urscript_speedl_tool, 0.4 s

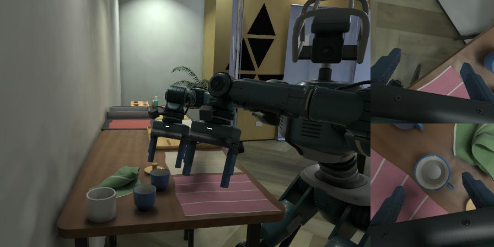R -58 300 840, -16 94 -30, -88 0 47, 90. L 51 250 609, -20 94 -27, -78 1 62, 95. Base. Camera 1185, 0 21 98, 100 -2 0

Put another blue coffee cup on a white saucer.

speedl(in_tool([0.014, 0.007, 0.055, 0.01, -0.01, -0.02]), a=5) # right
rq_move(46) # right
speedl(in_tool([0.000, 0.000, 0.000, 0.00, 0.00, 0.00]), a=5) # left
rq_move(36) # left
set_base([0.000, 0.000, 0.000])
